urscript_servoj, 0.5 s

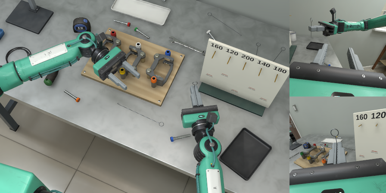R joints -14 66 4 111 -17 7 -99, 602 -439 1032, 91 41 -1, 41 -91 -1, 1. L joints 59 0 -63 60 -41 67 -85, 575 -229 1037, -45 -89 0, -89 45 1, 50. Torso joints 659. Camera 2 -476 2126, 43 15 -89, 29 -96 -2
servoj([-0.2400, 1.1451, 0.0644, 1.9334, -0.2962, 0.1210, -1.7283]) # right
rq_move(254) # right
servoj([1.0381, 0.0059, -1.1049, 1.0466, -0.7194, 1.1607, -1.4802]) # left
rq_move(138) # left
set_torso([0.659])

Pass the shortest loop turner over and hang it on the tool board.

servoj([-0.0814, 1.0229, -0.0383, 1.8616, -0.3650, -0.2191, -1.7697]) # right
rq_move(246) # right
